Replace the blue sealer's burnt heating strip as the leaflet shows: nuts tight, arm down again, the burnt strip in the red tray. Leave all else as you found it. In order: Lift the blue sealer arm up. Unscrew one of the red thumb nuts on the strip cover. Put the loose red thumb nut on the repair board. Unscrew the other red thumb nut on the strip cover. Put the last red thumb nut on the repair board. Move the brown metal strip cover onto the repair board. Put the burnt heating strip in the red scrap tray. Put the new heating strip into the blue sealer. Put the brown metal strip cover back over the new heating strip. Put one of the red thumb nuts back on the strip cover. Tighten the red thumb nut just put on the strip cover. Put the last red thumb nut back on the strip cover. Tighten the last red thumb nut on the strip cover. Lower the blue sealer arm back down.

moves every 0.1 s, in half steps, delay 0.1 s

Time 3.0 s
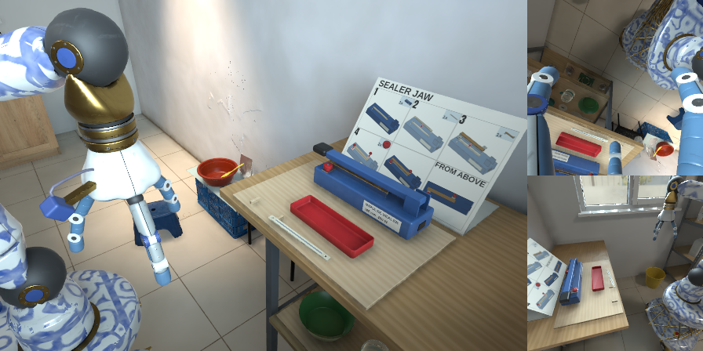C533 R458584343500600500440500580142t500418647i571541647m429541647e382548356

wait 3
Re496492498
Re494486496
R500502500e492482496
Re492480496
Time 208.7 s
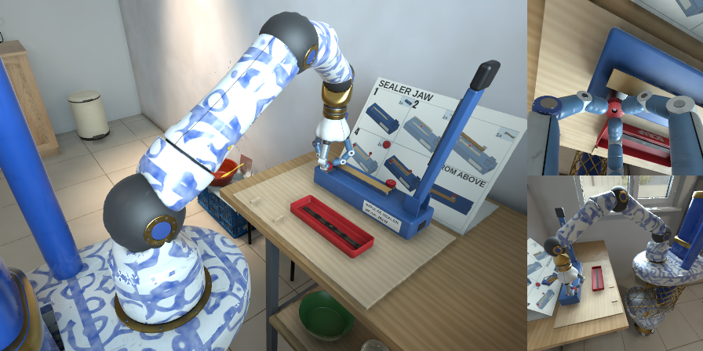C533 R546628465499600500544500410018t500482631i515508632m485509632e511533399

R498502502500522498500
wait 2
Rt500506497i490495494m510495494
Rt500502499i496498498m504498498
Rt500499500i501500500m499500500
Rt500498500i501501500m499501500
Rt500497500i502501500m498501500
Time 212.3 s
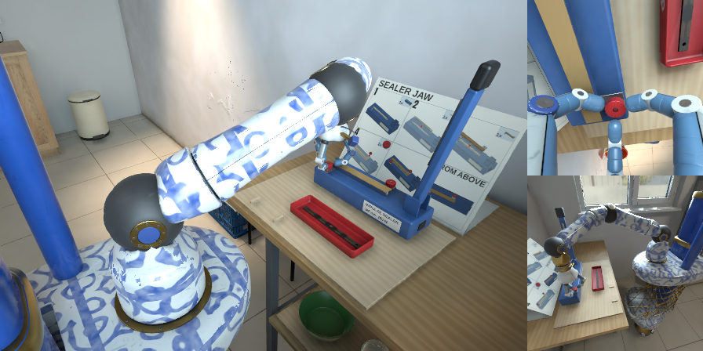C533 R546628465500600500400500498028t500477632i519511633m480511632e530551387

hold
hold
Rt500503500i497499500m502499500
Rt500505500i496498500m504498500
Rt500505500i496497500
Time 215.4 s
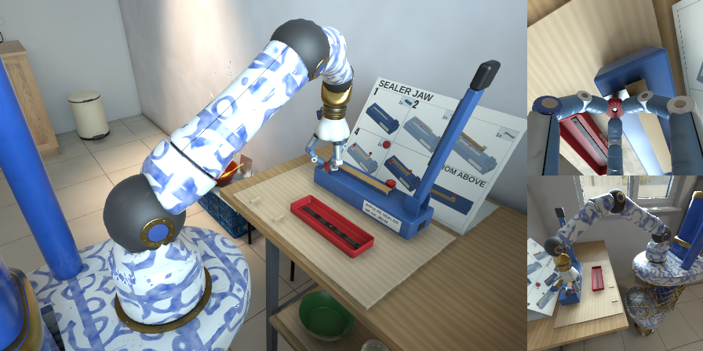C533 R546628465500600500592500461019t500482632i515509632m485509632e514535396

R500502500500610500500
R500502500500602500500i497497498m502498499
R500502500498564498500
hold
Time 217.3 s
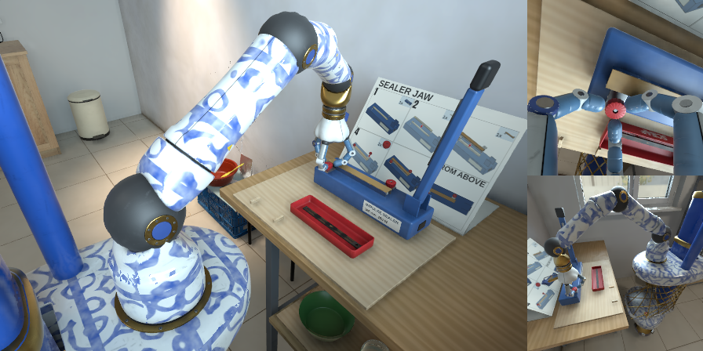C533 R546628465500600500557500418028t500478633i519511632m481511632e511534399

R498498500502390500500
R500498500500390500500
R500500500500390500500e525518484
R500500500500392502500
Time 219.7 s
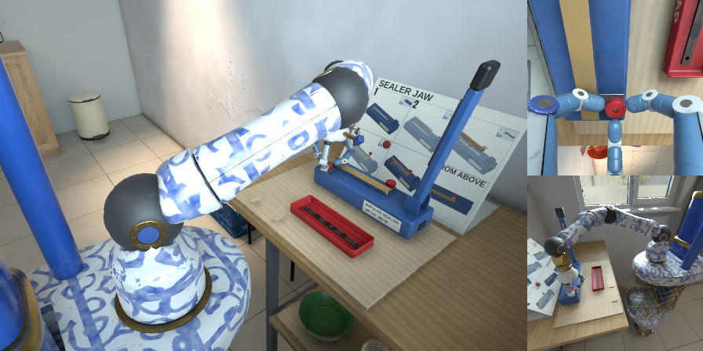C533 R546629465500600500401500488028t500478633i519511632m481511632e530551386

Rt500505500m504498500
Rt500500499i499499499m502499499
Rt500502498i496498497m504498497
hold
Rt500503498i495497497
Rt500503499i496497498m503499499
R500500500500524500500
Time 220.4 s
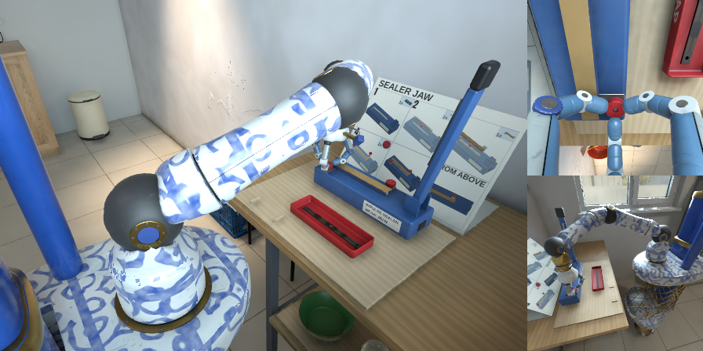C533 R546629465500600500401500489019t500482632i516509632m485508631e530551386

R500500500500568500500
R500500500498600500500e492488502
R500502500498608500500i495498498m502497499
R500502500500610500500i495499498
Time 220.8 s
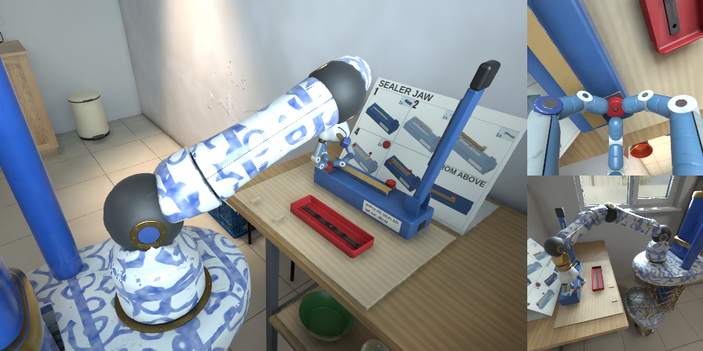C533 R546628465500600500409500542019t500483632i516508632m486509631e529549387

R498502500500610500500
R498502500500610500500e489484509
R500502500498610500500
R500502500500608502500
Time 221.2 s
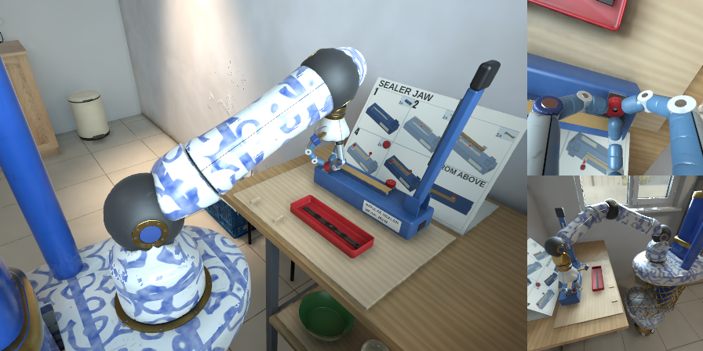C533 R546628465500600500470500595019t500482632i516508632m485509632e526545389

R500502500500610500500
R498502500500610500500e485486511
R498502500500610500500
R500502500500610500500
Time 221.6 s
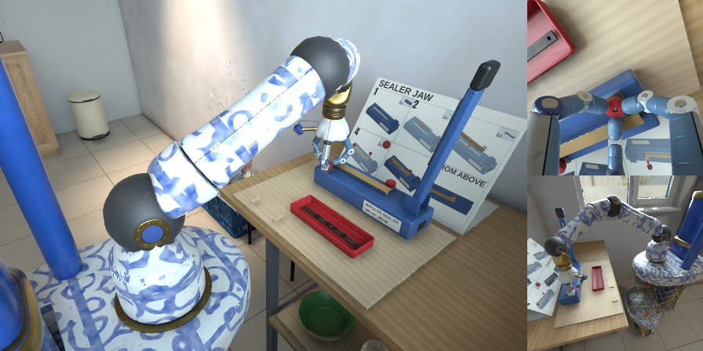C533 R546628465500600500550500587019t500482632i515508632m485509632e522541391

R500502500498610500500i495499497m503496498
R500502500500610502500t500503498i494498496m504496497e485488513
R500502500500608500500
R500502500500610500500t500505498i493497496m505495497
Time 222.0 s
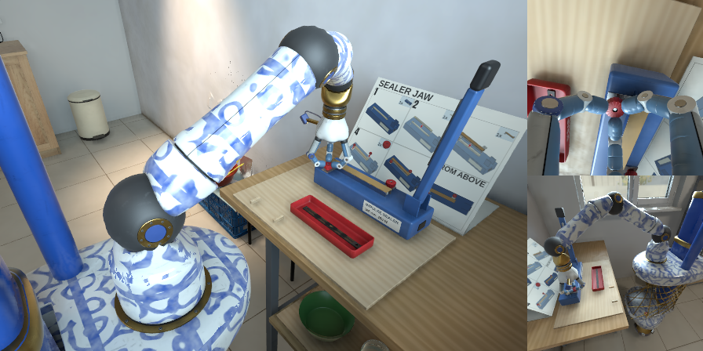C533 R546628465500600500598500522019t500482632i515508632m485509632e518537394

R500502500500610500500e485490513
R500502500498610500500t500506497i491497495m507494496
R500502500498610500500
R500502500500610498500t500507496i490496494m508493494
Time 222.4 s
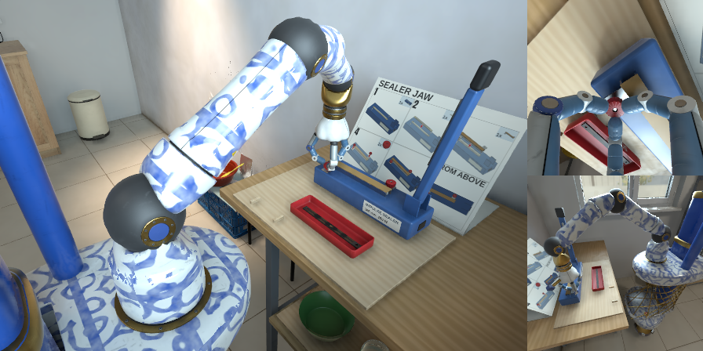C533 R546628465499600500582500443019t500482632i515508632m485509632e514535397

R500502500500608498500i489495493e481492513
R500502500500584500500t500508495m509492493
R500502500500540500500i488495492m510492493
Rt500509495i487494492m510491492
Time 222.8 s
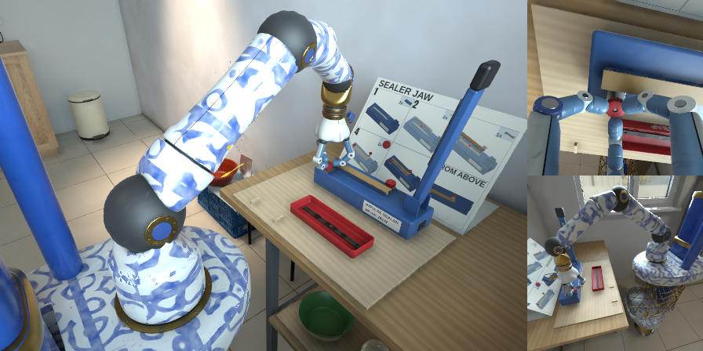C533 R546628465500600500527501404019t500483632i515508632m485509632e510533399

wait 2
Rt500505497i493497496m506495496
Rt500500499i499500500m501500500
Rt500499500i501500500m499500500
Rt500498500i502501500m498501500
Rt500497500i503502500m497502500
R500500500500500500500t500497500i503502500m497502500
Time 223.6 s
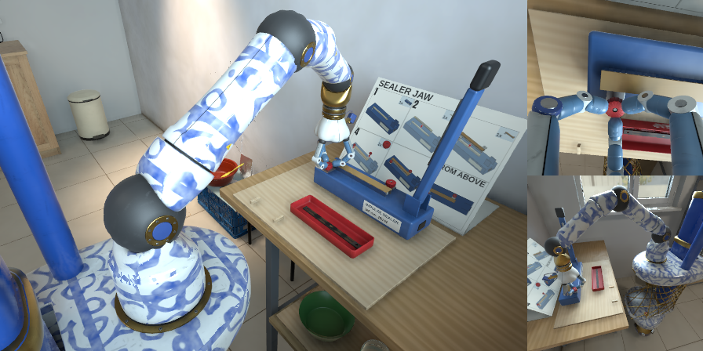C533 R546628465500600500526500403020t500482632i516509632m485509632e510533399

Rt500497500
Ri501501501m498501501
R500500500500474500500t500499501i501501501
R500500500500432500500
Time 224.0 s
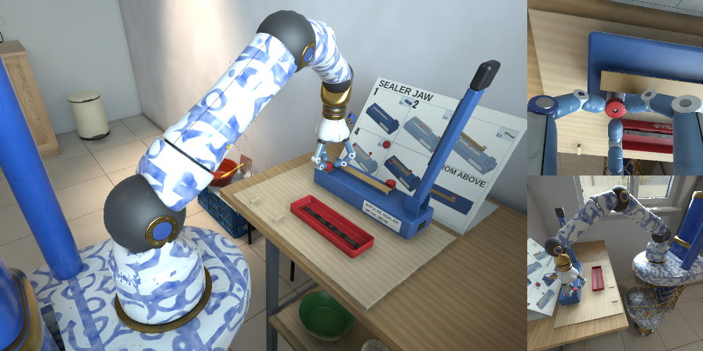C533 R546628465500600500526500403027t500478632i519510632m482511632e510533400

R500498500500400500500
R500498500500390500500e525510484
R500498500500390500500
R500500500500390500500
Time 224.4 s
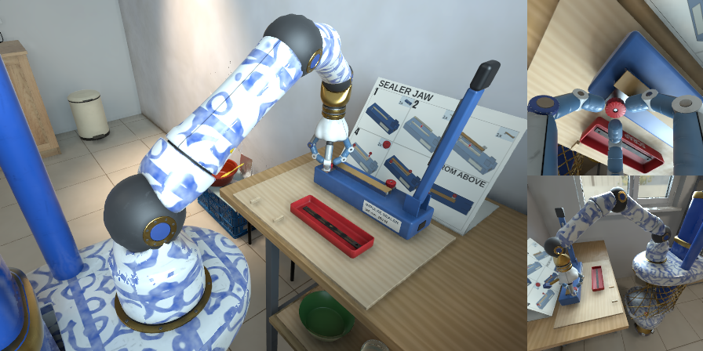C533 R545628465500600500579500439028t500478633i519511632m481511633e513534397

R500498500500390500500
R500498500500392502500
R500500500500390502500e523518483
R500500500502390500500
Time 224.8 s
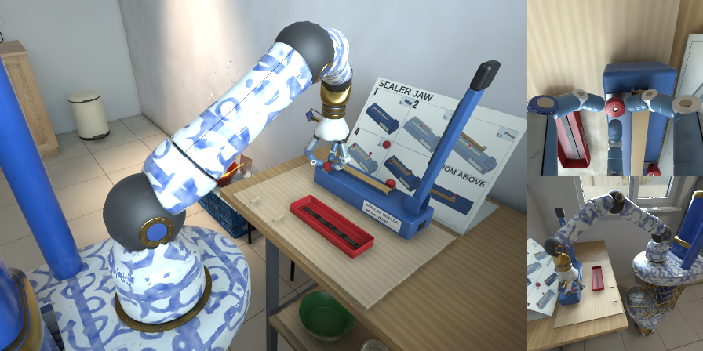C533 R546628465500600500599500517028t500478633i519511632m481511633e517536395

R502500500502392500500
R500500500500392500500
R500500500500390500500e521520489
R500500498500390500500
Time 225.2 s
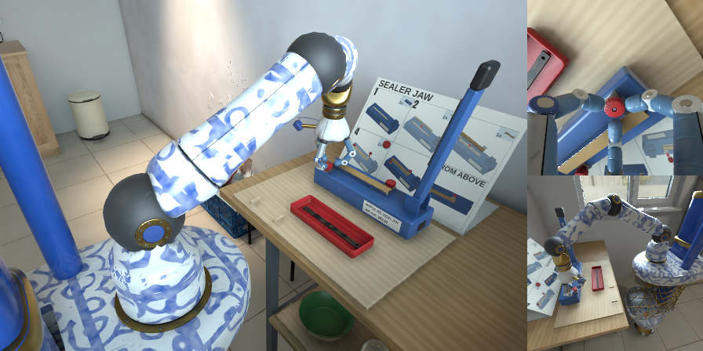C533 R546628465500600500554500584028t500478633i519511632m481511633e521540392

R500500500500390500500
R498500500500390500500
R500500500500390500500e517524491
R500502500500390500500
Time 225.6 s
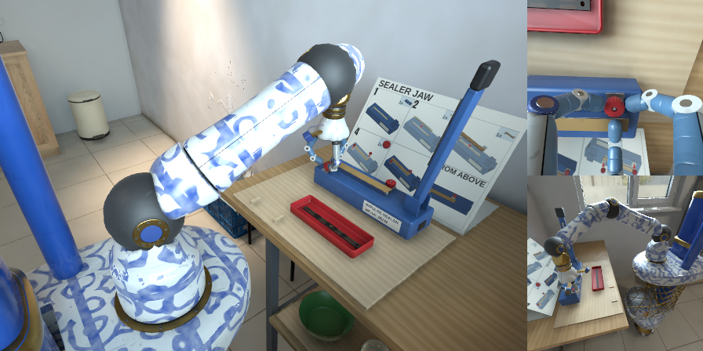C533 R546628465500600500474500597028t500478633i519511633m481511633e525544389

R500500502500390500500
R500500500500390500500
R500502498502390500500e515520491
R500502500502392500500
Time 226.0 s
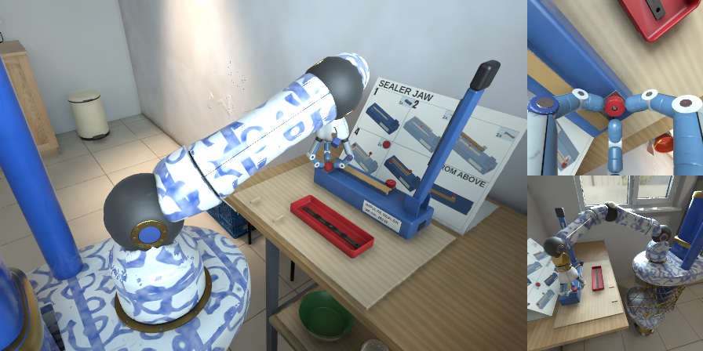C533 R546628465500600500411500546028t500478633i519511633m481511633e528548388

R500500500500416500500
R500500500500458500500
hold
hold
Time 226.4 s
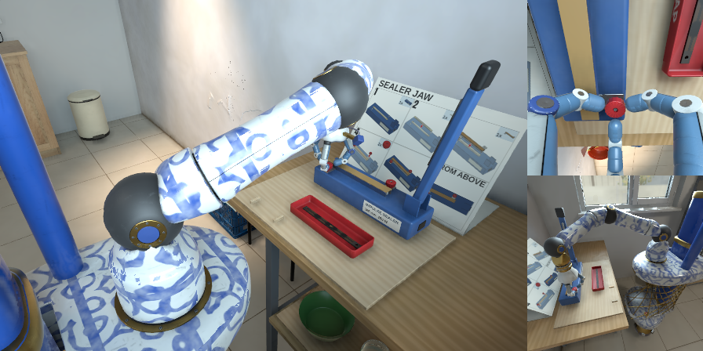C533 R546629465500600500401500488028t500478633i519511633m481511633e530551387

hold
Rt500505500i496498500m504497500
hold
Rt500505500i496497500m504497500
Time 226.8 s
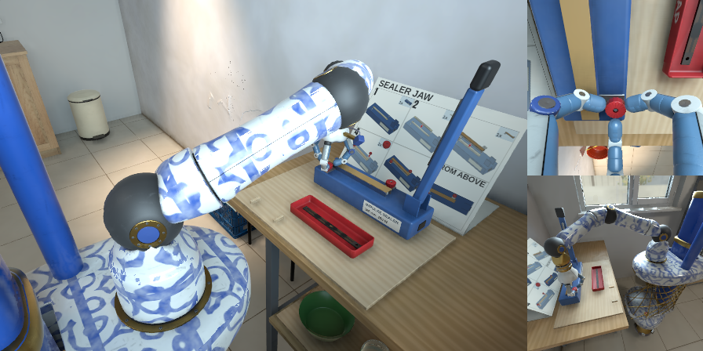C533 R546629465500600500401500488024t500480633i518510633m482510633e530551386

Rt500500499i498499499m502499499
Rt500502498i496497497m504498497
hold
Rt500503499i495497498m504498498
Ri495498498
R500500500500526500500
R500500500500570500500e496494502
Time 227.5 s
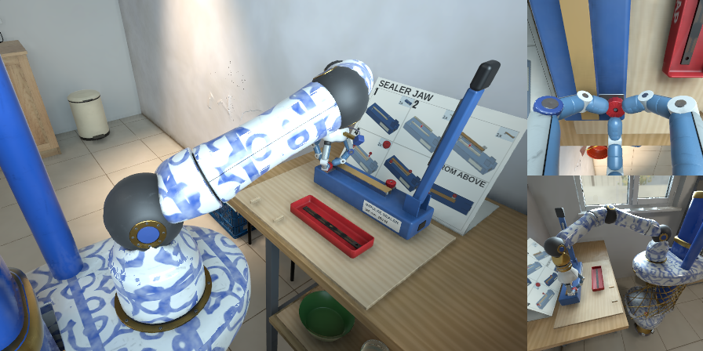C533 R546629465500600500401500488019t500483632i516509632m485508632e530551386

R500500500500600500500
R500500500498608500500
R500500500498610500500
R498500500500610500500e490484507
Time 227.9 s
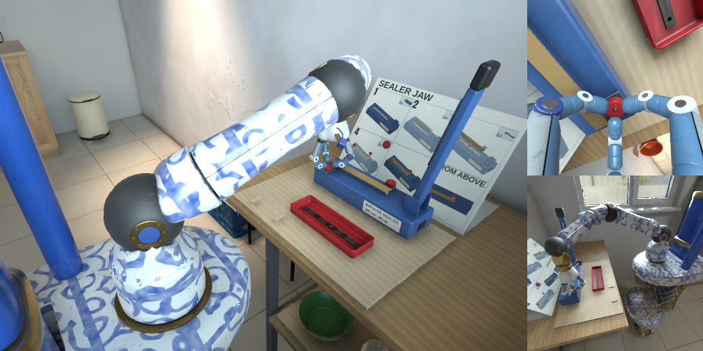C533 R546628465500600500414500550019t500483632i516509632m485509632e528548387

R498500500500610500500
R500502500500610500500
R500502500500610500500
R500500500500610502500e487486509
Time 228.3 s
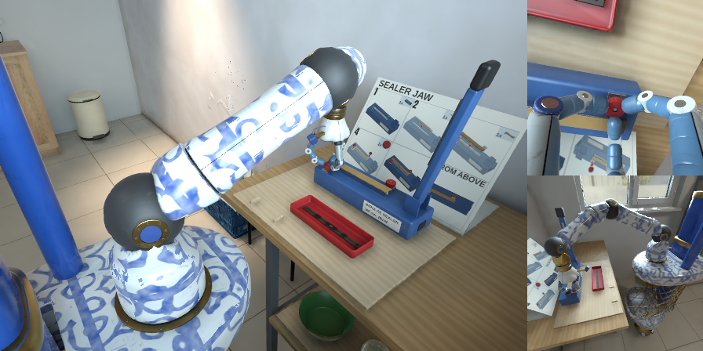C533 R546628465500600500479500598019t500482632i515509632m485508632e525544389

R500500500500610502500
R498500500498610500500
R498500500498610500500e483486513
R500500500500610500500
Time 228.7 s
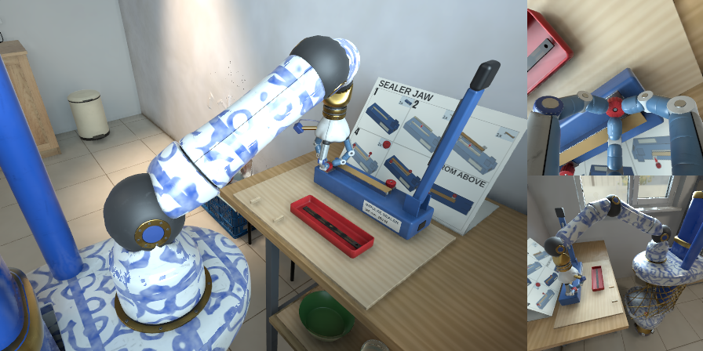C533 R546628465500600500558500581019t500482632i515509632m485508632e521540392

R500502500500610500500
R500502500498610500500e483488513
R500500500498610500500
R500500500500610498500t500503498i495497497m504497498
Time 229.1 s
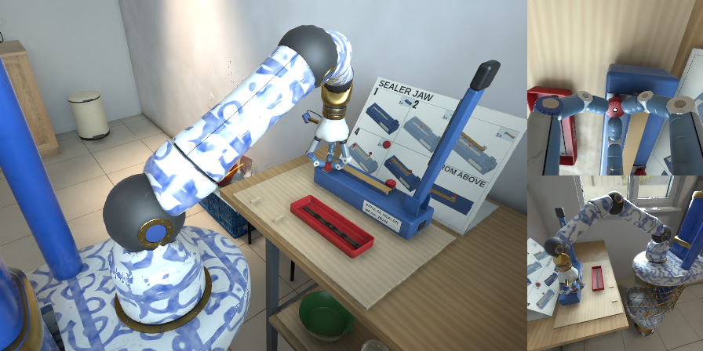C533 R546628465499600500599501512019t500483632i515509632m485509632e518537394

R500500500500610498500t500504498i495497496m505496497
R500500500500610500500e483492513
R500500500500610500500t500505497i493496495m506496496
R500500500498610500500m507495496
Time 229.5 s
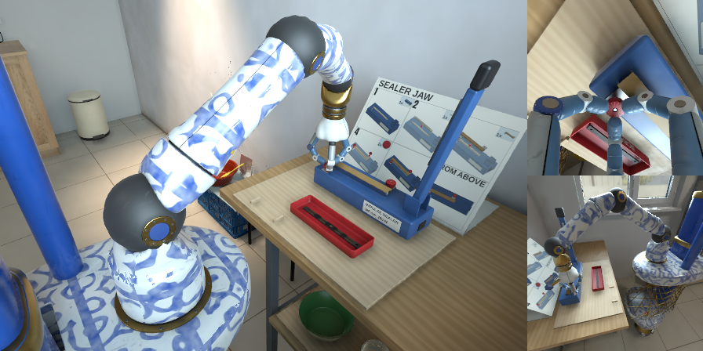C533 R546628465500600500576500435019t500483632i515509632m485508632e513534397

R500500500498586500500t500506497i492495495m508495495
R500500500500540498500
R500500500500510498500t500507496i491494494m509494494
R500500500500500500500t500506496
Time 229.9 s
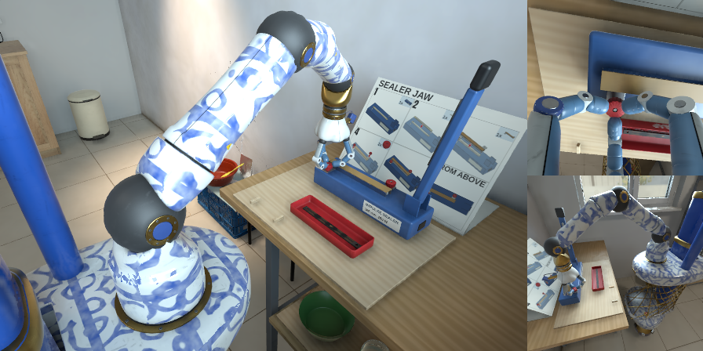C533 R546628465500600500526500403018t500483632i515509632m485508632e510533400

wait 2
Rt500503498i496497497m505497497
Rt500501500i500500501m501500500
Rt500499500i501501500m499501500
Rt500498500i502501500m498501500
Rt500497500i503501500m497501500
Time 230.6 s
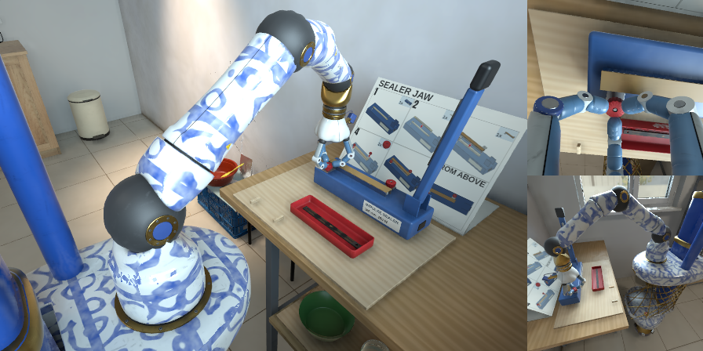C533 R546628465500600500526500403019t500483632i515509633m484508632e510533400

Rt500497500i503502500m497502500
Rt500497500i503502500
Ri502501500
Rm499501500
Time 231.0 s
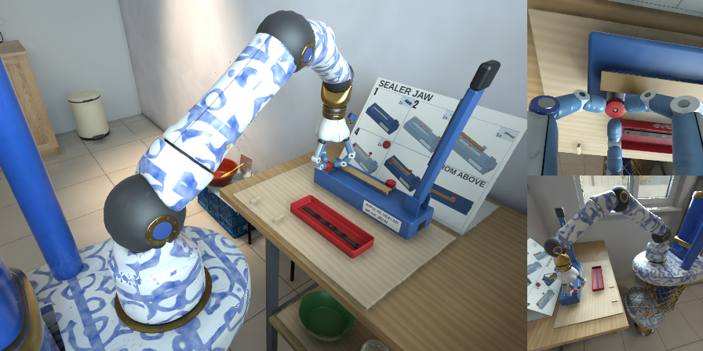C533 R546628465500600500526500403027t500478632i518511632m481510632e510533400

hold
R500500500500476500500
R500500500500432500500e519506487
R500498498500400500500
R500498498500390500500
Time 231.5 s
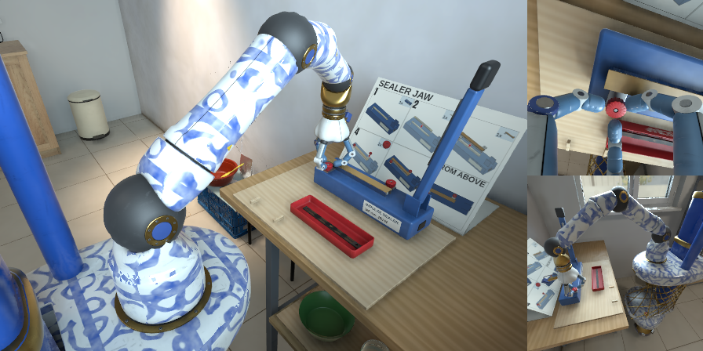C533 R545628465500600500548500412028t500478632i519511633m480511632e511534399

R498500500500390500500
R500500500502390500500
R502498500502390502500e525516482
R500498500500392502500
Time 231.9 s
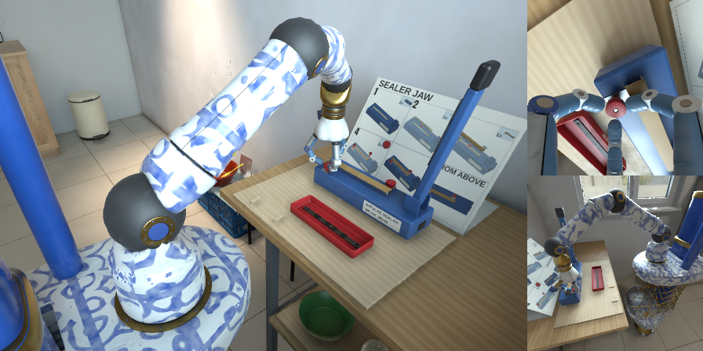C533 R545628465500600500597500476028t500478632i519511633m480511632e515535396

R500500500500392500500
R500498500500390500500e521516487
R500500500500390500500
R502500500502392500500
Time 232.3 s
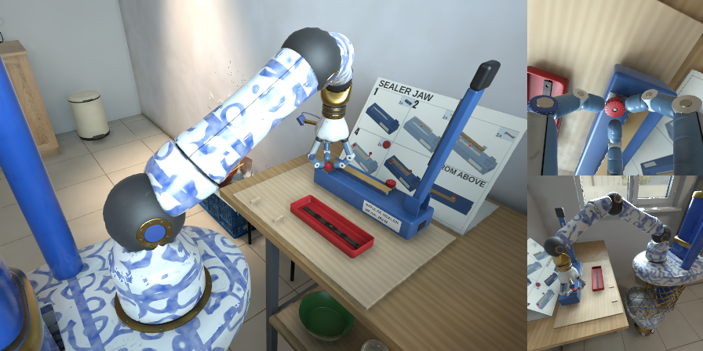C533 R545628465500600500583500556028t500478632i519511633m480511632e520539393

R500500500500390500500
R500500500500390500500e519522489
R500500500500390500500
R500500500500390500500
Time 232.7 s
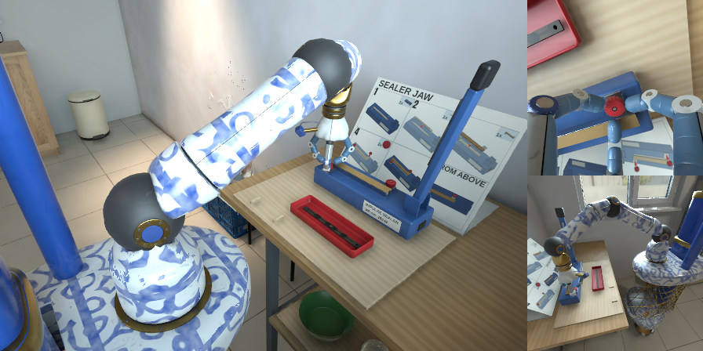C533 R546628465500600500515500599028t500478632i519511633m480511632e524542390

R498502500500390500500
R500502500500390500500e516522493
R500500500502390500500
R500500500502390500500
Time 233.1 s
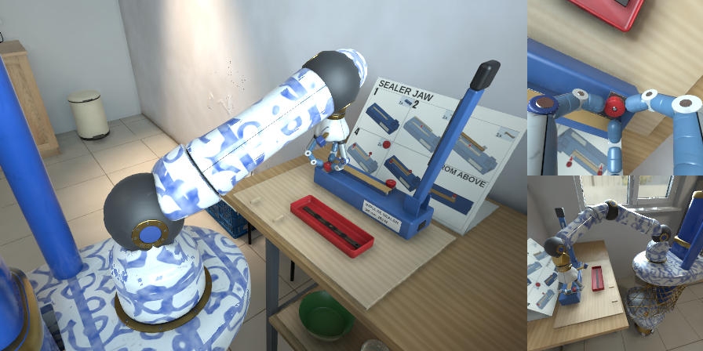C533 R546628465500600500437500578028t500478632i519511633m480511632e527546388

R500502500500390500500e514524493
R500502500500390500500
R500502500500416500500
R500500500500460500500
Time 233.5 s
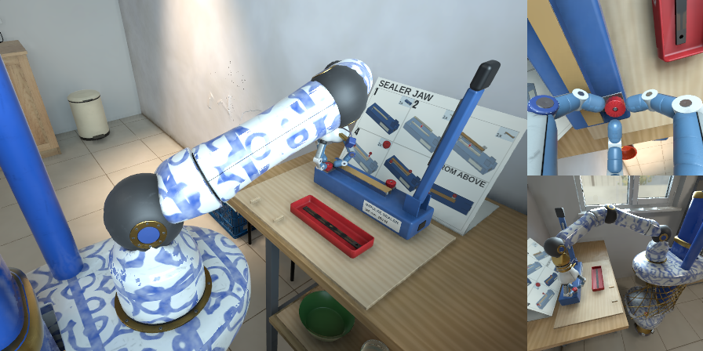C533 R546629465500600500400500506028t500478632i519511633m480511632e530551387

R500500500
hold
hold
Rt500505500i496497500m504498500
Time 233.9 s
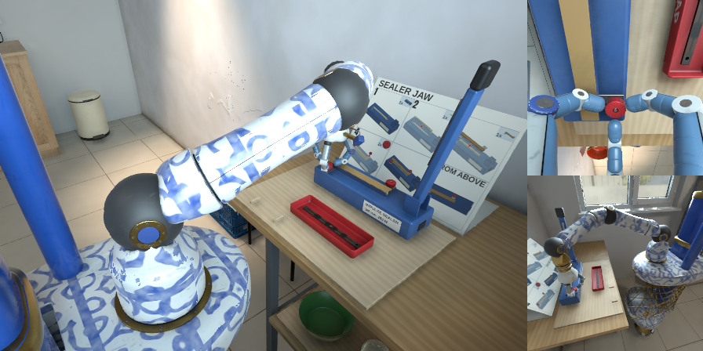C533 R546629465499600500401499488028t500478632i519511633m480511632e530552387

hold
Rt500505500i496498500m504498500
Rt500499500i499500500m501500500
Rt500501498i495498497m504498497
hold
Rt500503499i495497497m504498498
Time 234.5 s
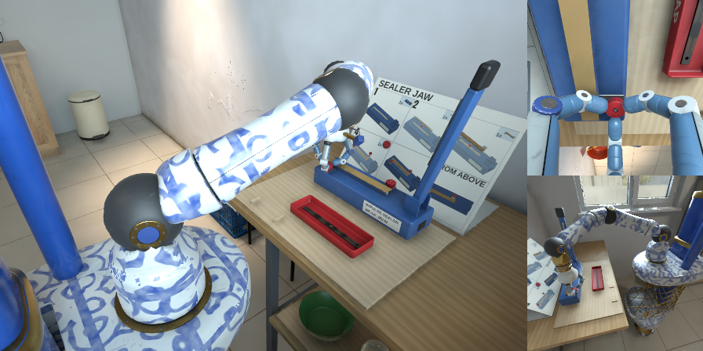C533 R546629465500600500401499489019t500482631i516509632m485509631e530552386

hold
R500500500500524500500
R500500500500568500500
R500500500500600500500e492486504
R500500500498608500500
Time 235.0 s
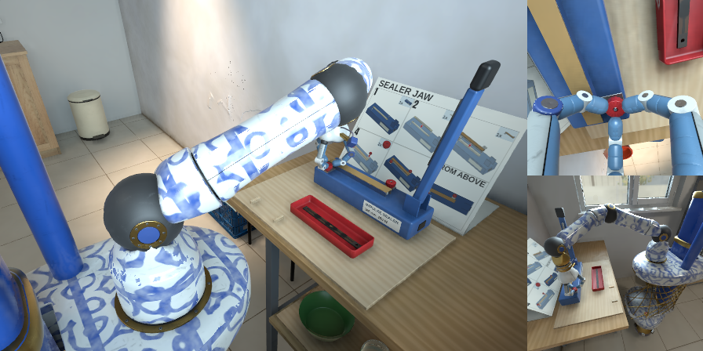C533 R546629465500600500402500522019t500482632i516509632m485509632e529550387

R500502500498610500500
R500500500500610500500i494498497m503497498e488482507
R500500500500610500500t500503498
R500500500500610500500
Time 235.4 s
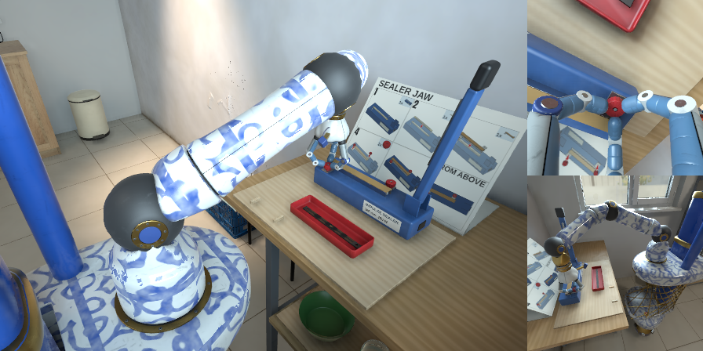C533 R546628465500600500450500587019t500482632i516509632m485509632e527546388

R500500500498610500500t500504498i494497496m505497497e487484509
R500500500498610500500
R500500500500610500500t500505497i493496496m506497496
R498500500500610500500t500506497i492496495m507496496e485484509
